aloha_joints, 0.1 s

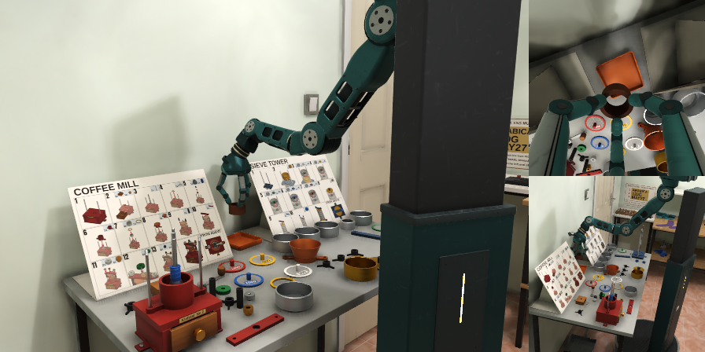R joints -25 32 67 27 -69 136, 538 267 156, 0 0 -100, -40 -91 0, 39, tips 0 -27 151, 25 14 152, -25 14 152. Torso joints 795. Base. Camera -766 576 481, 94 -29 -18, -30 -95 -2
[-0.441, 0.560, 1.175, 0.467, -1.210, 2.379, 0.27, 0.000, -0.027, 0.151, 0.025, 0.014, 0.152, -0.025, 0.014, 0.152, 0.795, 0.000, 0.000, 0.000]

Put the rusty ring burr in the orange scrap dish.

[-0.441, 0.561, 1.109, 0.480, -1.153, 2.348, 0.17, 0.000, -0.010, 0.143, 0.000, 0.000, 0.138, 0.001, -0.001, 0.138, 0.795, 0.000, 0.000, 0.000]
